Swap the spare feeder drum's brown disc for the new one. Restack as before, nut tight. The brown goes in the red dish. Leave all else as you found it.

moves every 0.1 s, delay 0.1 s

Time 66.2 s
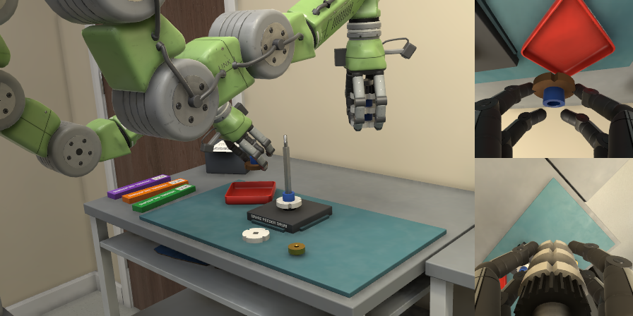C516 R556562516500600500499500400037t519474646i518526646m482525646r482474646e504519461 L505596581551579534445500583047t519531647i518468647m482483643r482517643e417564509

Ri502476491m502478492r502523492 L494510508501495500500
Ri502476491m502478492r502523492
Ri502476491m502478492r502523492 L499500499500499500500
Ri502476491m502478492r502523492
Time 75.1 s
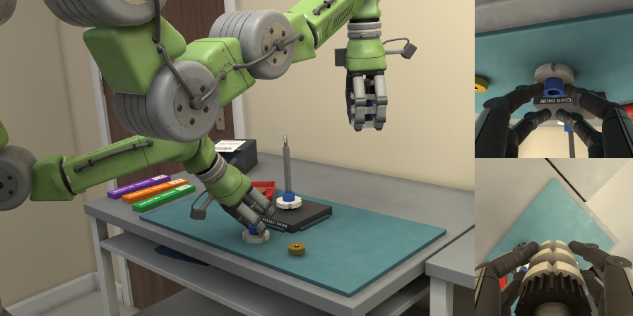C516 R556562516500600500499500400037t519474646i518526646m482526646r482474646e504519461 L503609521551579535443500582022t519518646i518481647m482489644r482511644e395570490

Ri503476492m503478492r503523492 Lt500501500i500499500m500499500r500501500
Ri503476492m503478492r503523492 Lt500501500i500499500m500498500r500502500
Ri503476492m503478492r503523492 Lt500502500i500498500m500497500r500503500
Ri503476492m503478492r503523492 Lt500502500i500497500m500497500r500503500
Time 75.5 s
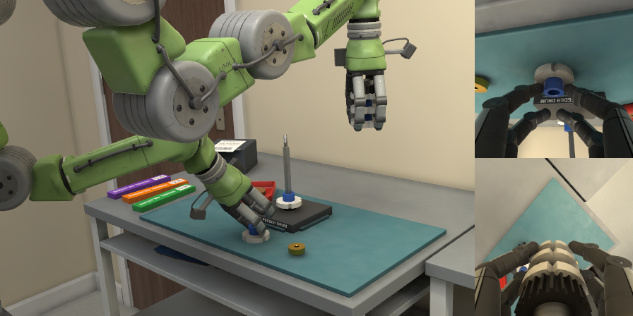C516 R556562516500600500499500400037t519474646i518526646m482526646r482474646e504519461 L503609521551579535443500582025t519520647i518479647m482488644r482512644e395570490

Ri503476492m503478492r503523492 Lt500506500i500494500m500492501r500508501
Ri503476492m503478492r503523492 Lt500511500i500490500m500485502r500515502
Ri503476492m503478492r503523492 Lt500515500i500486500m500480502r500520502
Ri503476492m503478492r503523492 Lt500514500i500486500m500480501r500520501
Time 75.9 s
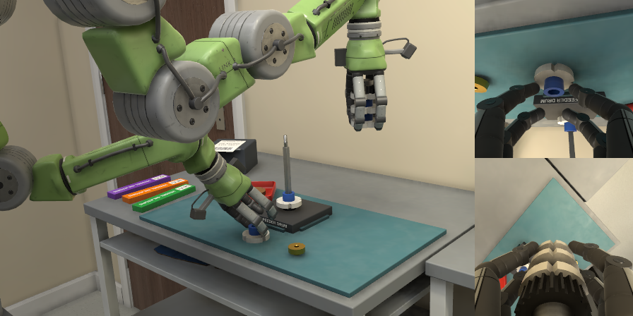C516 R556562516500600500499500400037t519474646i518526646m482526646r482474646e504519461 L503609521551579535443500582046t519531647i518469647m482474646r482526646e395570490

Ri503476492m503478492r503523492
Ri503476492m503478492r503523492
Ri503476492m503478492r503523492 L499500499m500497500r500503500
Ri503476492m503478492r503523492 L500503499r500502500
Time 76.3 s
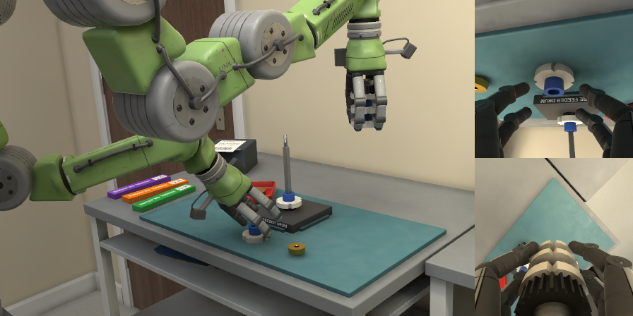C516 R556562516500600500499500400037t519474646i518526646m482526646r482474646e504519461 L503609521551579535443500582064t519540647i518460647m482461646r482539646e395570490

Ri503476492m503478492r503523492 L500506499m500499500
Ri503476492m503478492r503523492 L500507500
Ri503476492m503478492r503523492 L499507499
Ri503476492m503478492r503523492 L499505499
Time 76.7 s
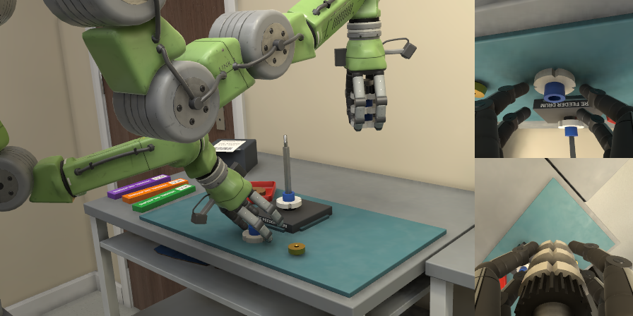C516 R556562516500600500499500400037t519474646i518526646m482526646r482474646e504519461 L504612521551579535443500582064t519540647i518460647m482461646r482540646e396570490

Ri503476492m503478492r503523492
Ri503476492m503478492r503523492 Li500499500
Ri503476492m503478492r503523492
Ri504476492m503478492r503523492 Lt500497500i500503500m500503500r500497500
Ri504476492m503478492r504523492 Lt500492500i500508500m500508500r500492500
Ri504476492m504478492r504523492 Lt500488500i500512500m500512500r500488500
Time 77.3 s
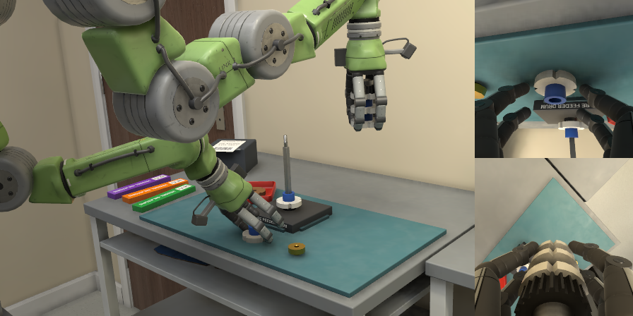C516 R556562516500600500499500400037t519474646i518526646m482526646r482474646e504519461 L504612521551579535443501582063t518539647i518461647m482462646r482539646e396570490

Ri504476492m504478492r504523492 Lt500488500m500512500r500488500
Ri504476492m504478492r504523492 Lt500493500i500512500m500505500r500495500
Ri504476492m504478492r504523492 Lt500501500i500501500m500505500r500495500
Ri504476492m504478492r504523492 Lt500496499i500505499m500503499r500497499
